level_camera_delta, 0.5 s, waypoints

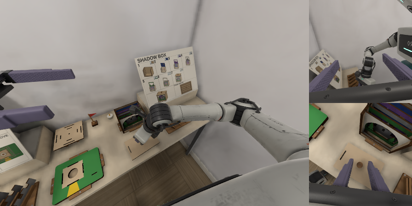R -68 481 256, -33 92 22, 56 0 83, 42. L -203 130 175, 96 7 27, 28 -2 -96, 128. Base. Camera 557, 0 70 72, 100 0 0

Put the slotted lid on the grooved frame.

R501549500500507500500 L500500500500500500500
